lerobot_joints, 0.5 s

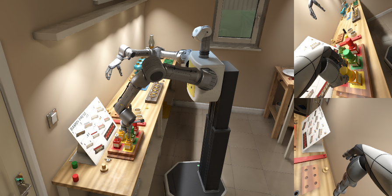R joints 48 68 -35 107 73 -67 16, 682 -336 1163, 0 0 -100, 88 48 0, 104, tips 9 -10 133, 25 112 135, 6 113 135, -11 113 131. L joints 109 50 -147 95 -151 -26 -120, 570 235 996, 1 0 -100, -23 97 -1, 23, tips 15 -29 134, 26 -68 135, 6 -69 135, -11 -47 60. Torso joints 852. Base. Camera 507 1441 1915, -4 -88 -48, -100 5 0
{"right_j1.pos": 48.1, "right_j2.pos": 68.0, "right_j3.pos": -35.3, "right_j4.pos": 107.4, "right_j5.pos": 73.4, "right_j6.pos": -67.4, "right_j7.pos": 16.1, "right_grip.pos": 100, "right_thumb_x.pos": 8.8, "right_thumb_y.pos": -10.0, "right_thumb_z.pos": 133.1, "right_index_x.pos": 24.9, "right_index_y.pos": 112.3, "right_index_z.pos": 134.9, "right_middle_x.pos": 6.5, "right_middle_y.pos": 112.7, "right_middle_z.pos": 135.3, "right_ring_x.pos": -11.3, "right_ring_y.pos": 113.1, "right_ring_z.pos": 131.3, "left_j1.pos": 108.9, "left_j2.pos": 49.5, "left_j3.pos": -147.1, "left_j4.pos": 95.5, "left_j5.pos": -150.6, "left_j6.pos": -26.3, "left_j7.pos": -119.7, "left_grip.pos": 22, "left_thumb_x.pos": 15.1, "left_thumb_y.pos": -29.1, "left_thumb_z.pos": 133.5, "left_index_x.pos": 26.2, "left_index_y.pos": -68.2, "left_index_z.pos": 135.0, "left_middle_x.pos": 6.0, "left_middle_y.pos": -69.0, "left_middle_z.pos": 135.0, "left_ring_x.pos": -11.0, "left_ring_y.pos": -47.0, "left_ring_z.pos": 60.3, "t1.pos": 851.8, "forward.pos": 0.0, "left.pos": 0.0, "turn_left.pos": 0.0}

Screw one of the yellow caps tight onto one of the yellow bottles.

{"right_j1.pos": 48.1, "right_j2.pos": 68.0, "right_j3.pos": -35.2, "right_j4.pos": 107.5, "right_j5.pos": 73.5, "right_j6.pos": -67.4, "right_j7.pos": 16.2, "right_grip.pos": 100, "right_thumb_x.pos": 8.8, "right_thumb_y.pos": -9.9, "right_thumb_z.pos": 133.1, "right_index_x.pos": 24.9, "right_index_y.pos": 112.2, "right_index_z.pos": 134.9, "right_middle_x.pos": 6.5, "right_middle_y.pos": 112.7, "right_middle_z.pos": 135.4, "right_ring_x.pos": -11.4, "right_ring_y.pos": 113.1, "right_ring_z.pos": 131.4, "left_j1.pos": 108.4, "left_j2.pos": 47.1, "left_j3.pos": -147.4, "left_j4.pos": 92.0, "left_j5.pos": -156.2, "left_j6.pos": -33.7, "left_j7.pos": -121.5, "left_grip.pos": 8, "left_thumb_x.pos": 16.6, "left_thumb_y.pos": -47.4, "left_thumb_z.pos": 128.1, "left_index_x.pos": 24.2, "left_index_y.pos": -58.9, "left_index_z.pos": 132.0, "left_middle_x.pos": 5.5, "left_middle_y.pos": -60.5, "left_middle_z.pos": 131.5, "left_ring_x.pos": -11.0, "left_ring_y.pos": -46.4, "left_ring_z.pos": 60.2, "t1.pos": 851.7, "forward.pos": 0.0, "left.pos": 0.0, "turn_left.pos": 0.0}
